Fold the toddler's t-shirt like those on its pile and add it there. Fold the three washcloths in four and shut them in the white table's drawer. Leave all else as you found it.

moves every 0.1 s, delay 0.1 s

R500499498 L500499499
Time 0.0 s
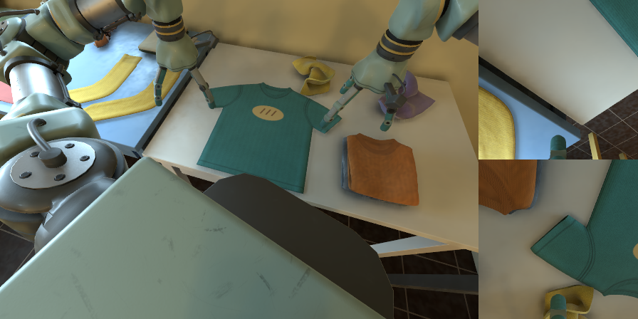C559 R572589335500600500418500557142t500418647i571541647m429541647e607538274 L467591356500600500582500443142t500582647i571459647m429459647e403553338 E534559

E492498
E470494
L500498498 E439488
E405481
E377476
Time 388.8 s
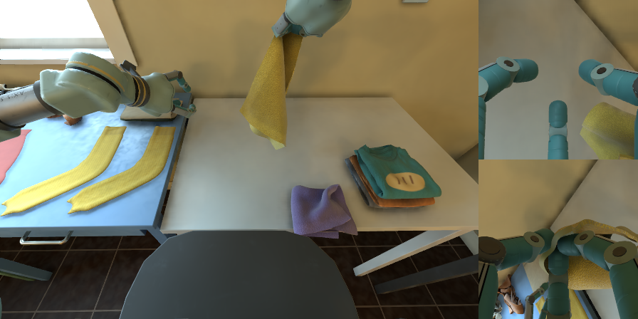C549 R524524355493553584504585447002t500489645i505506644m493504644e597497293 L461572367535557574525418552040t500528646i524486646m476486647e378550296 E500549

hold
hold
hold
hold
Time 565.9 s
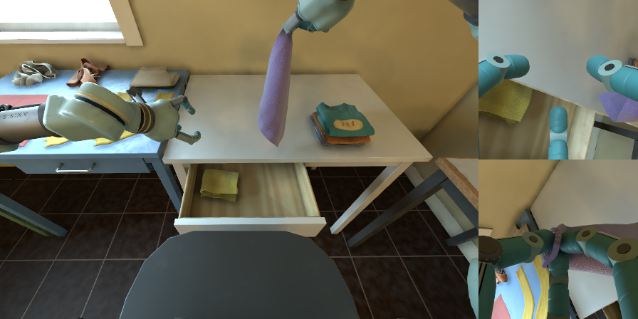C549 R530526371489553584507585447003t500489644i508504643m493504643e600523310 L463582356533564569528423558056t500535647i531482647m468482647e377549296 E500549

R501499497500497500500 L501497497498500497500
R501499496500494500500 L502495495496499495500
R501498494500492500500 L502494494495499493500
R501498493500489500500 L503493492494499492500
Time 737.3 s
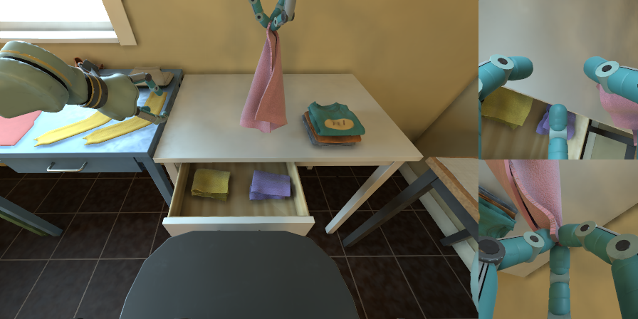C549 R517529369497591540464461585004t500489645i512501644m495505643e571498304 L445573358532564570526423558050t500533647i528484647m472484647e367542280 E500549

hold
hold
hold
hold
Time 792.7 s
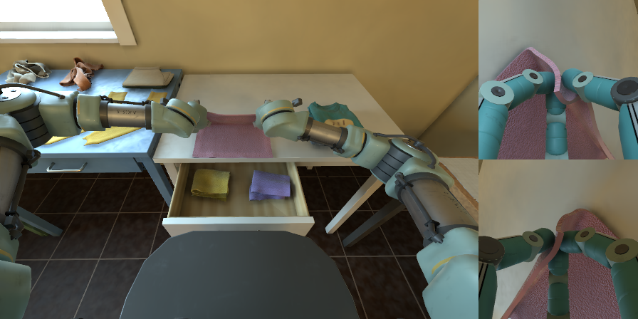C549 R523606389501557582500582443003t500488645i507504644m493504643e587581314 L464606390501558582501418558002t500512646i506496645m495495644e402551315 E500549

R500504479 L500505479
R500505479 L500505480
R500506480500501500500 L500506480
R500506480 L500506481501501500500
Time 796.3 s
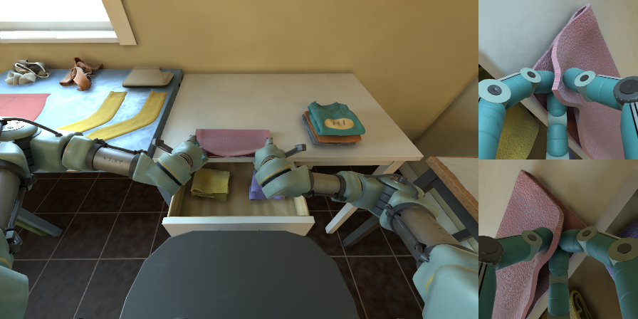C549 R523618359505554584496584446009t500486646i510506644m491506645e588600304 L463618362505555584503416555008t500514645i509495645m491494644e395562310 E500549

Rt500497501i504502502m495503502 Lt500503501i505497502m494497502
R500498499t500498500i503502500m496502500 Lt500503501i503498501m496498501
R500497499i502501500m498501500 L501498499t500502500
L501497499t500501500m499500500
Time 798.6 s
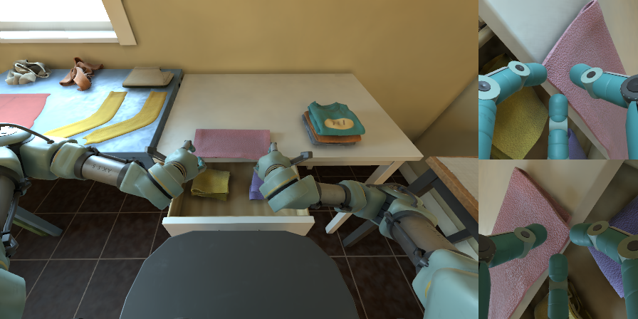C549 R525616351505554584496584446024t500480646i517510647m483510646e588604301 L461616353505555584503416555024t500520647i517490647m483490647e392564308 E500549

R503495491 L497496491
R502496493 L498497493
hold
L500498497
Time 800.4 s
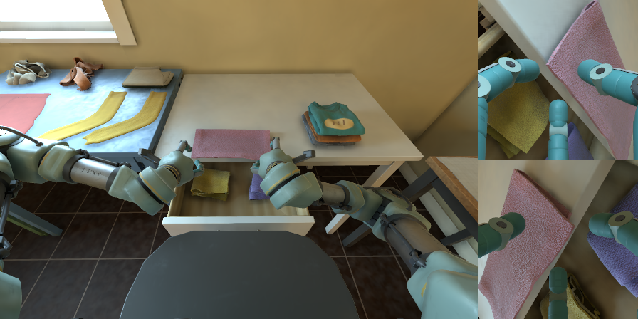C549 R524613349506559581490581442069t500457647i536521647m464521647e584607300 L459615350507555583504416555039t500528647i524487647m476486647e389563306 E500549

R490479511490510512500e484475523 L491492499500503500500
R490479511489510512500e492460529 L491492498500503500500
R490479510489510512500e498453529 L492492498500503500500
R489481510489510512500e499456525 L493492498500503500500
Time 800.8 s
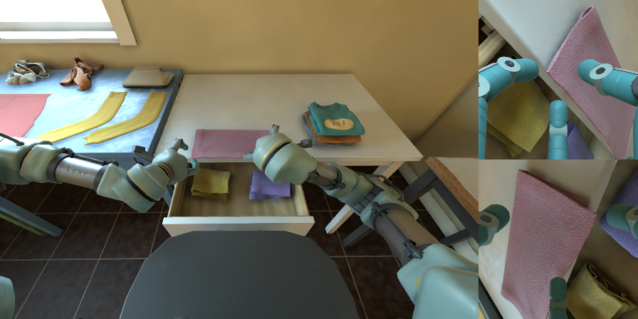C549 R521608353505569572472571435090t500447647i546526647m455526647e579601307 L456613350509555583506416555040t500528647i524486647m476486647e384560303 E500549

R489485509489510513500e498462519 L493493498499503500500
R488488510489510513500e497470514 L493493499500503500500
R488492509490511511500e495473512 L494493499500503500500
R487495510491512509500e492472512 L495494499500503501500
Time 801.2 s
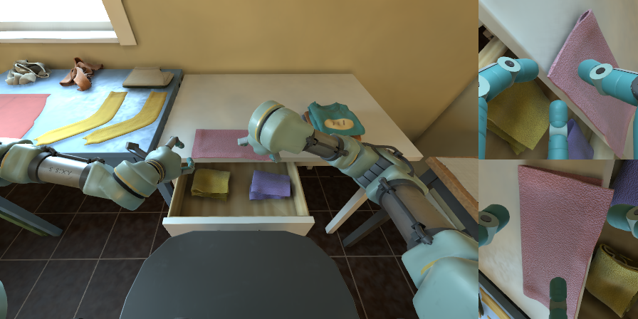C549 R517603357503578562454556431090t500447647i546526647m455526647e579586315 L454611349512555582508417555040t500528647i524486647m476486647e380557299 E500549

R486498509491514508500e489472512 L496495499
R486498509491515507500e485476511 L496495499500502500500
R486498509491515507500e481482509 L496496499
R485498509492515507500 L497496498499502500500
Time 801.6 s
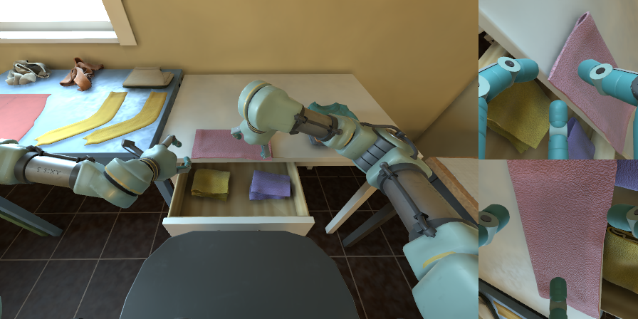C549 R512603360504585553439544434090t500447647i546526647m455526647e575576319 L452609349514555582510417555040t500528647i524486647m476486647e377556296 E500549

R485499509492516506500 L497496498
R485499509492516506500 L497496498500502500500
R485499509491516506500 L497496499500502500500
R484499509492515507500 L498496499500502500500
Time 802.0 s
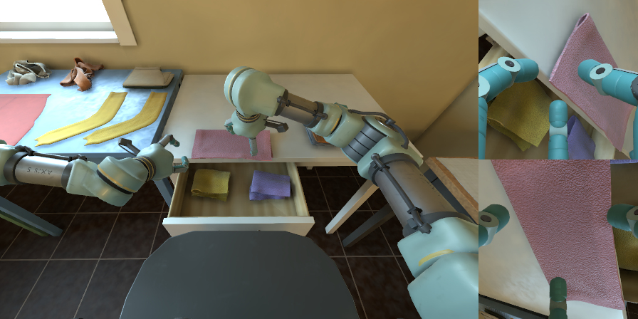C549 R507603365506590543425532443090t500447647i546526647m455526647e569570324 L451608350515556581510417555040t500528647i524486647m476486647e376554293 E500549

R483500508492515507500 L498496499500502500500
R484500508492515507500 L498496499500502500500
R484500508491516507500 L498496499500502500500
R484500508491516507500 L498496499500502501500
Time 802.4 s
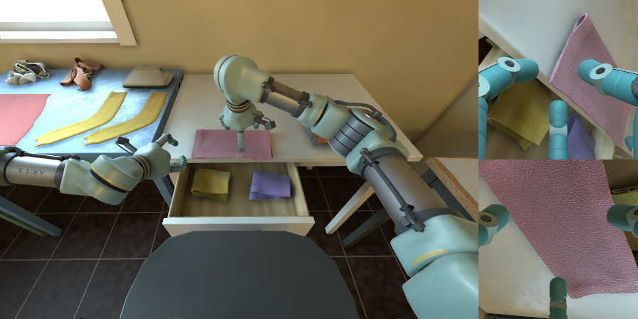C549 R501603368506595532413520455090t500447647i546526647m455526647e561567325 L450608350517556581511417555040t500528647i524486647m476486647e374553291 E500549

R484501508492516507500 L497496498
R484501508492515506500e474501499 L497496498500502500500
R485501507492515506500e473501499 L497496498500502500500
R485503507491515506500e472498499 L497497499499502500500
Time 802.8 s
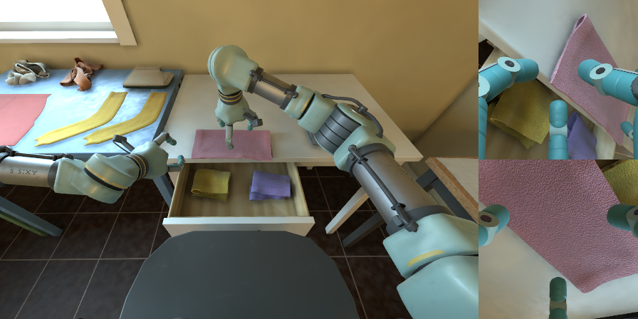C549 R495604371503598521405509471090t500447647i546526647m455526647e553565326 L449607350519556581513417555040t500528647i524486647m476486647e373552289 E500549

R485506507491516505500e470497498 L497496499499503500500
R485511507491516503500e465496497 L497496499500503500500
R486515505491515502500 L497496498500503500500
R488517505492513501500 L497497498500503500500
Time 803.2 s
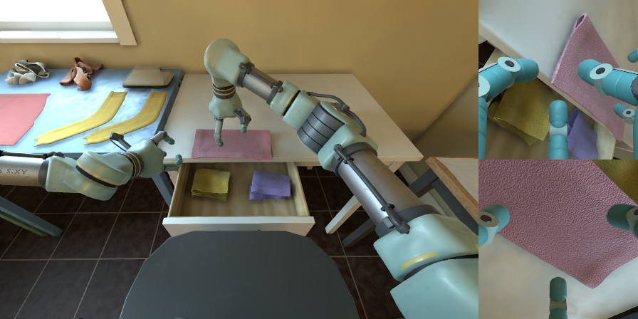C549 R489607372500600509401501490090t500447647i546526647m455526647e543564324 L447606349522557579515418555040t500528647i524486647m476486647e369551286 E500549

R491514503494510501500 L497497498
R494511502496507500500 L499498499500502500500
R497505500 L500498499
hold
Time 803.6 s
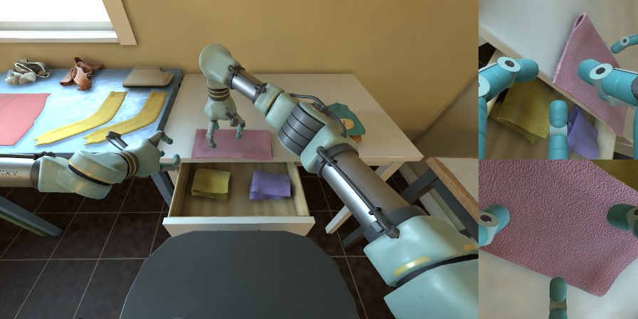C549 R485612374500600501400500503090t500447647i546526647m455526647e533563322 L446606348524557578517418554040t500528647i524486647m476486647e368551283 E500549

hold
hold
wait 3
R502498497
hold
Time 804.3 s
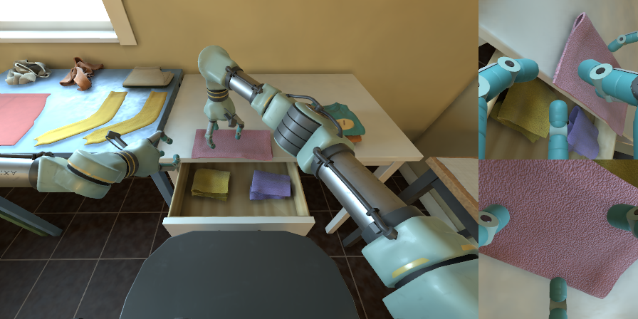C549 R485613374501600500400501504090t500447647i546526647m455526647e531563322 L446606349525557578517418554040t500528647i524486647m476486647e368551283 E500549

hold
hold
R502500498
R502501498
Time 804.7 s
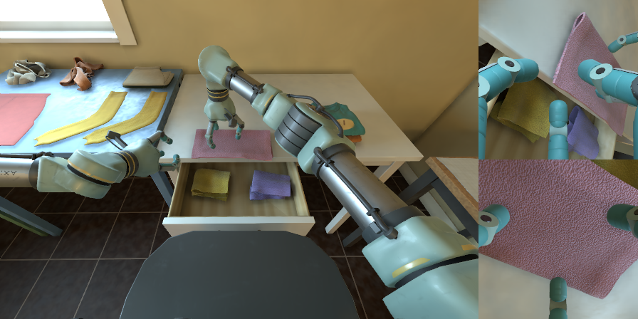C549 R485613374500600500400500504090t500447647i546526647m455526647e532563322 L446606349525557578517418554040t500528647i524486647m476486647e368551283 E500549

R502503498
R501504498
R501506498
R501507498
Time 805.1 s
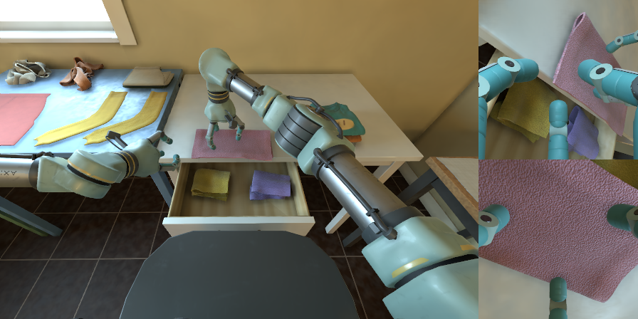C549 R485614374501600500400500504090t500447647i546526647m455526647e532564322 L446606349525557578517418554040t500528647i524486647m476486647e368551283 E500549

R501507498
R501507498
R501507498
R502506498
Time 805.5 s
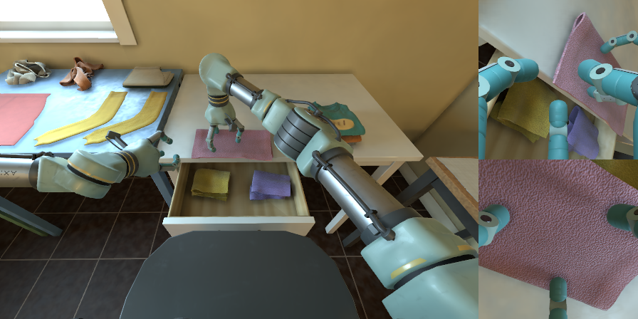C549 R485617374501600500400501504090t500447647i546526647m455526647e532566321 L446606349525557578517418554040t500528647i524486647m476486647e368551283 E500549

R502505498
R502503498
hold
hold
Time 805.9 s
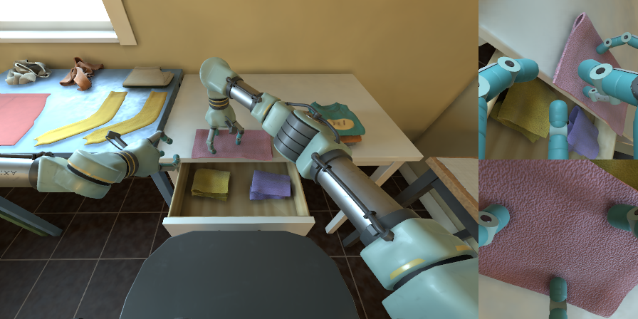C549 R485619374500600500400500504090t500447647i546527647m455526647e532567321 L446606349525557578517418554040t500528647i524486647m476486647e368551283 E500549

hold
R502500499500499500500m499501500
R503499500500498500500
R504499501500495500500
R504499502500493500500
R505499503500491500500i500499499
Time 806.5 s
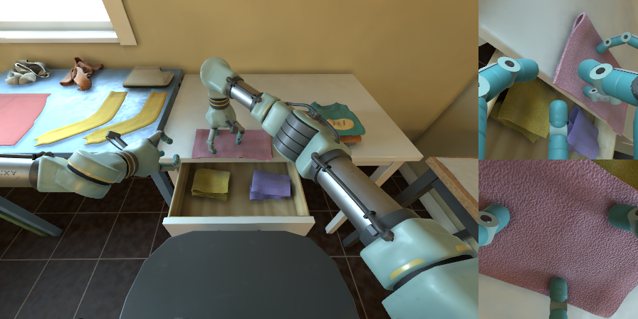C549 R486619375500600500400500502091t500447647i546527647m455527646e531567321 L446606349525557578517418554040t500528647i524486647m476486647e368551283 E500549

R505499504500489500500
R506499505500488500500i499498500
R506499504501488500500
R506499503501488500500
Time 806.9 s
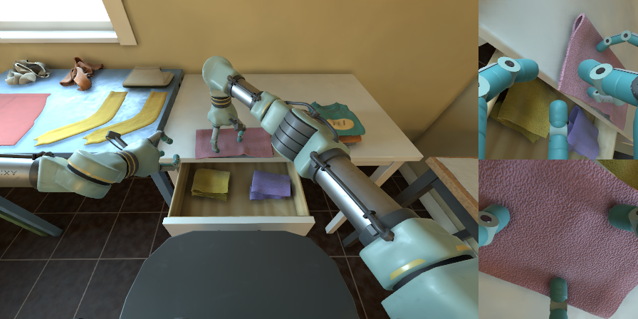C549 R487620376500600499401500490090t500447647i546527646m455527646e530566321 L446606349525557578517418554040t500528647i524486647m476486647e368551283 E500549

R506499502500489500500
R506499502500489500500
R506499501500489500500m499500500
R506499501500488500500
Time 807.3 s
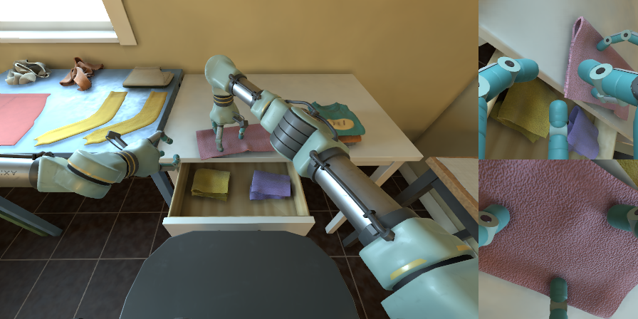C549 R488619378500600500403500476090t500447647i546526646m454527646e529565321 L446606349525557578517418554040t500528647i524486647m476486647e368551283 E500549

R506499501500488500500
R506499500500488500500
R506499500501489500500
R507499500501489500500m499500501
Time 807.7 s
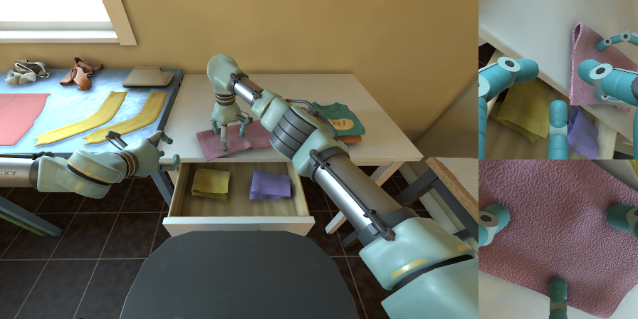C549 R490619379500600499407500463090t500447647i545526646m454526646e529565321 L446606349525557578517418554040t500528647i524486647m476486647e368551283 E500549

R506499500500488500500
R506499499500488500500i501499500
R505499499500488500500
R506499499500488500500
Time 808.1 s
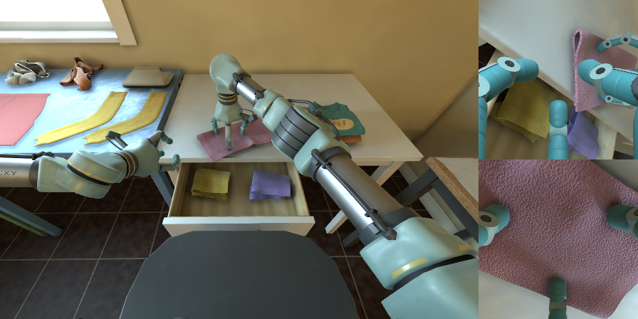C549 R491619380500600500413500451090t500447647i545526646m453526647e530565321 L446606349525557578517418554040t500528647i524486647m476486647e368551283 E500549

R506499499500488500500t500499500m501500500
R506499499500489500500
R506499499500489500500
R505499499500489500500i501500500m502501499
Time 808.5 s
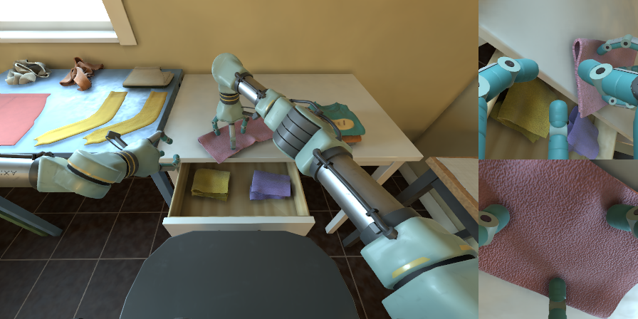C549 R493619381500600500421500439090t500447647i545526646m453526647e531565321 L446606349525557578517418554040t500528647i524486647m476486647e368551283 E500549

R505499499500488500500
R505499499501488500500
R505499499501488500500i501500501
R505499498500488500500
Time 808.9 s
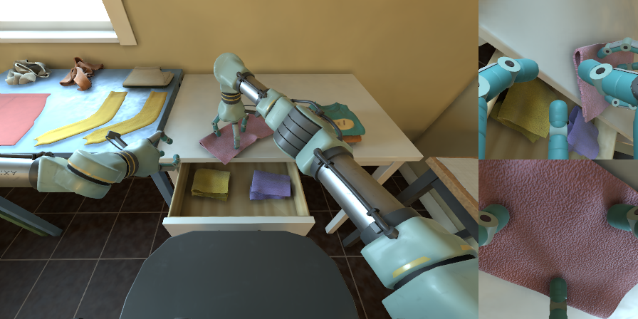C549 R494619381500600500430500429090t500447647i546526646m454526646e532565321 L446606349525557578517418554040t500528647i524486647m476486647e368551283 E500549

R505499498500488500500
R505499498500488500500
R505499499500489500500
R505499499500489500500
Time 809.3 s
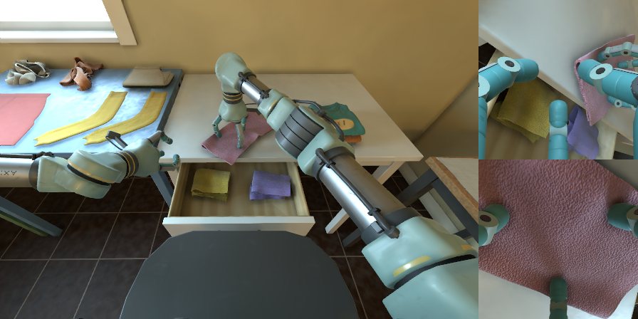C549 R495619381500600500441500420091t500447647i546527647m455527646e533566322 L446606349525557578517418554040t500528647i524486647m476486647e368551283 E500549

R505499499500489501500
R505499498500488501500i500500499
R505499498500488500500m500500501
R504499498500488500500
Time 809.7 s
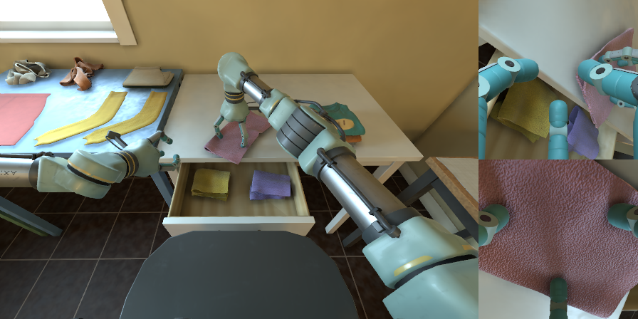C549 R496619382500600500452500412090t500447647i546527647m455527646e534566322 L446606349525557578517418554040t500528647i524486647m476486647e368551283 E500549

R504499498501488500500
R504499498501488500500
R504499498500489500500t500501500
R504499498500489500500t500501500
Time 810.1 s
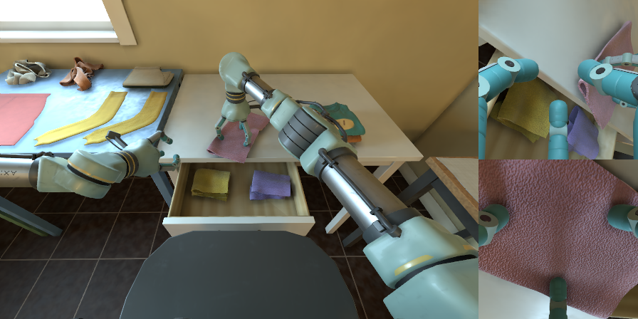C549 R497619382500600500465500406091t500447647i546527646m454526647e535566322 L446606349525557578517418554040t500528647i524486647m476486647e368551283 E500549

R503499497500489500500i500499500
R503499495500488500500
R504499493500488500500t500499500
R504499491500488500500
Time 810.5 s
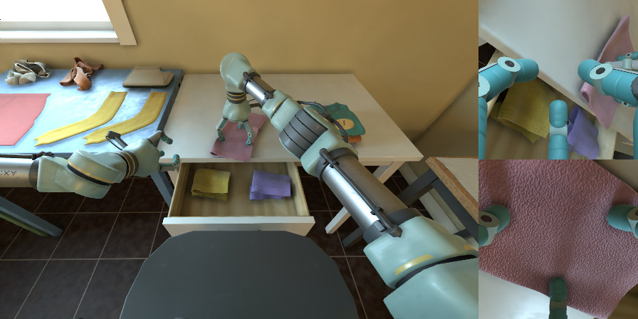C549 R498619382500600500478500403090t500448647i546527646m454526647e535567322 L446606349525557578517418554040t500528647i524486647m476486647e368551283 E500549

R503499489500488500500m500501499
R502499489500489500500i501500501
R503499490500491500500
R502499491500493500500
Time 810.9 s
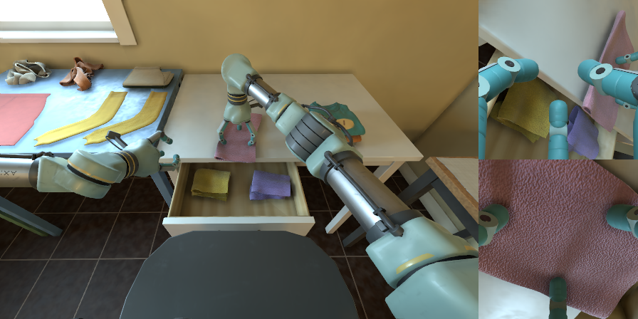C549 R499619379500600500491500400090t500447647i546526646m454526646e539570322 L446606349525557578517418554040t500528647i524486647m476486647e368551283 E500549

R502499493500495500500
hold
hold
Rt500501500m500501501
